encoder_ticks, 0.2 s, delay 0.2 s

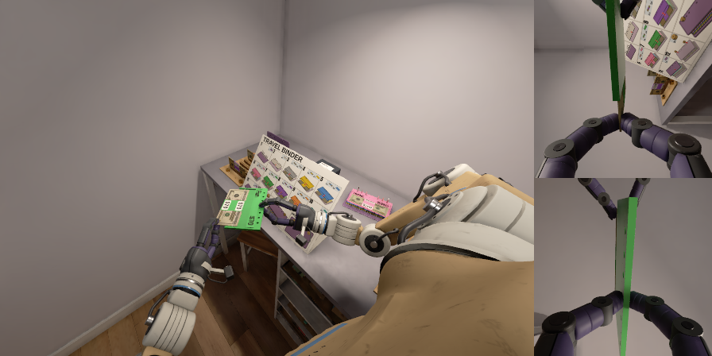R joints 13 72 -79 107 53 19 60, 392 -309 229, 83 55 5, 0 -10 100, 0, tips 0 -5 144, 0 9 146. L joints 35 0 -87 80 30 -15 36, 429 -174 228, 66 -75 -3, -5 -1 -100, 0, tips 0 4 145, 0 -8 145. Torso joints 699. Base. Head -40 39. Camera 79 -59 670, 59 -50 -63, -65 -76 0
2197,2864,1144,3269,2651,2263,2733,0,0,-5,144,0,9,146,2448,2053,1063,2963,2386,1880,2460,0,0,4,145,0,-8,145,699,0,0,2048,1591,2492

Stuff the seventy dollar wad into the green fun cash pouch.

2213,2844,1151,3265,2626,2246,2724,0,0,22,126,0,-34,112,2447,2052,1063,2963,2386,1880,2459,0,0,-23,127,0,34,111,699,0,0,2048,1592,2492
